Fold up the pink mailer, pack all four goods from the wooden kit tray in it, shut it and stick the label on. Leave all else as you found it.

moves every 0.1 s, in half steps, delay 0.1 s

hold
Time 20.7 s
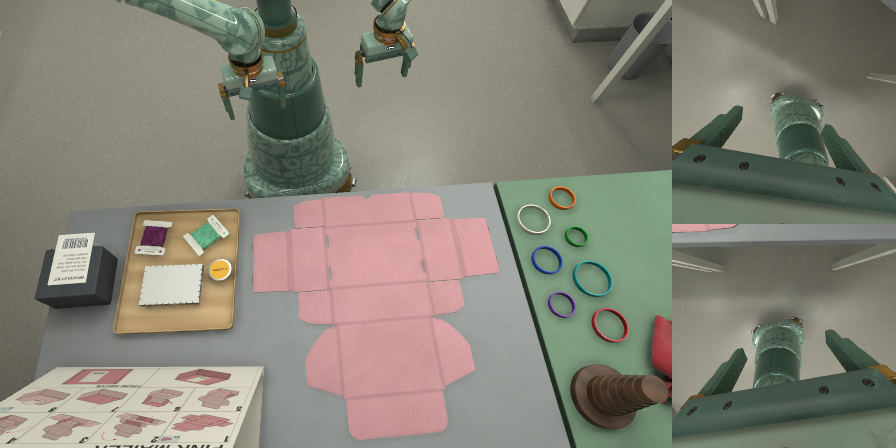C563 R457694421500600500405500470110e396601428 L532697450500600500405500469110e518649521

Le508500501
Le520500503
hold
hold
hold
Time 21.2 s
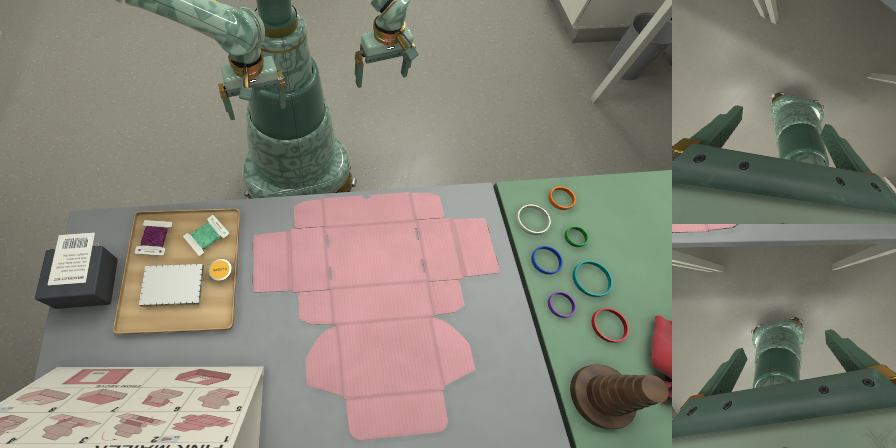C563 R457694421500600500405500470110e396601428 L533697450500600500405500469110e520649521

hold
B501501499
B503503498
B507505497
B510508495
B513511492
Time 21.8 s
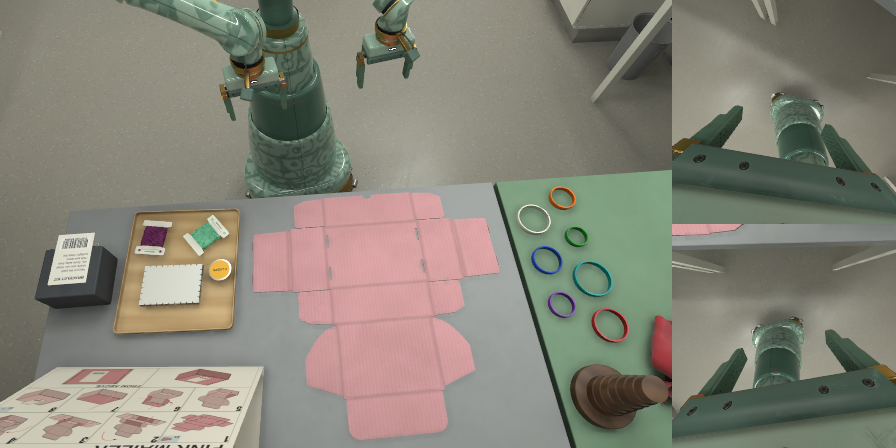C563 R459694420500600500404500471110e398601426 L534697447500600500405500470110e523649519

B517513490
B520515489
B522518488
L500500500 B525520487
B527521485
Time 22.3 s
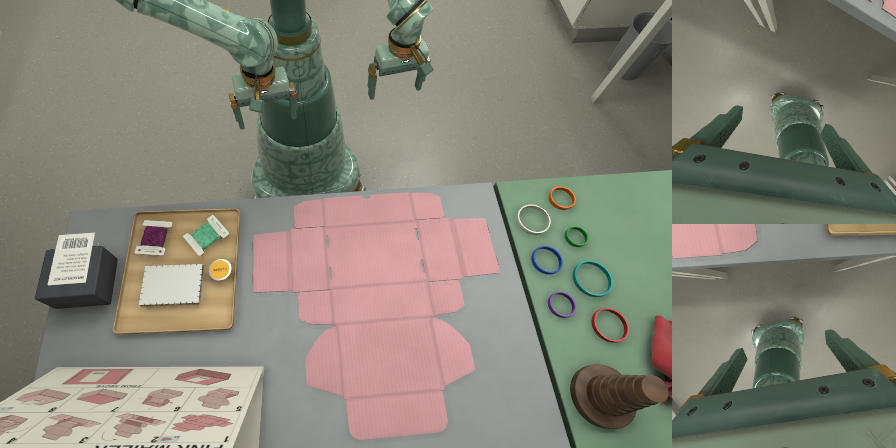C563 R465694413500600500403500474110e403601423 L541697438500600500404500474110e531649511

B529523484
B531524483
B532525483
B532525483
B532526482
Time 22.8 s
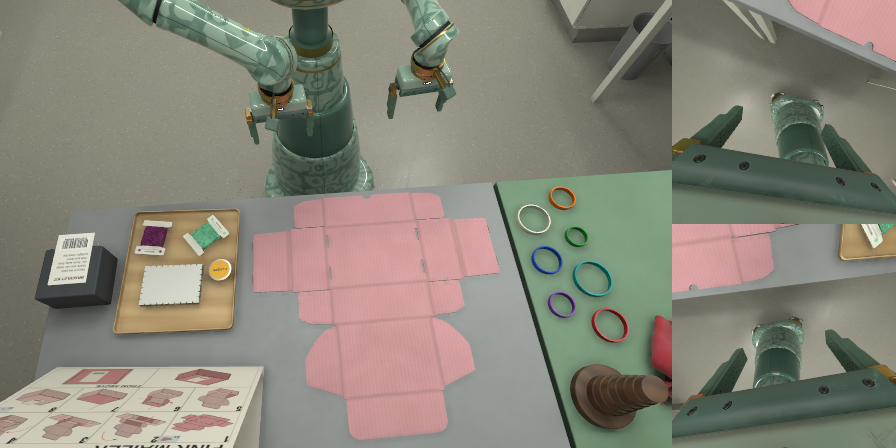C563 R476694400500600500402500481110e415601413 L553697420500600500402500480110e549649493

R500498502 B532525482
B532525483
B532525483
B530524484
B528522485
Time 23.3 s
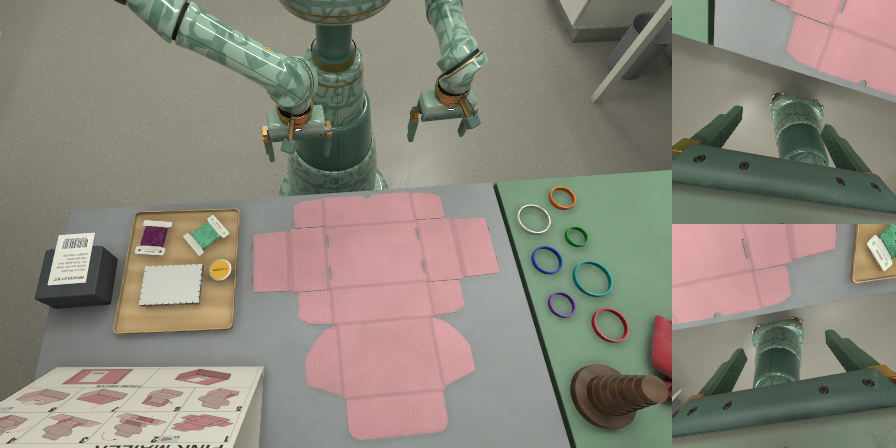C563 R485694387500600500401500487110e425601404 L564697402500600500401500486110e564649475

B526520486
B524519487
B521517488
B519515490
B516512492
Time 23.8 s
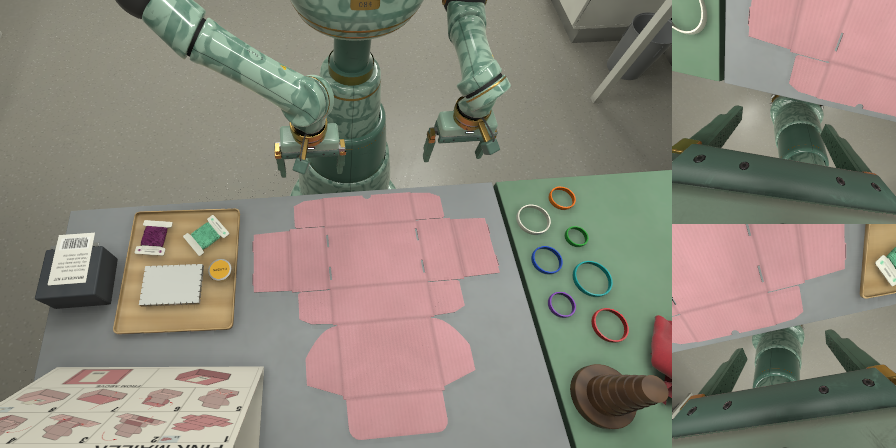C563 R491694377500600500400500491110e432601397 L571697389500600500400500491110e574649461

B512510493
B508507495
B505504497
hold
hold
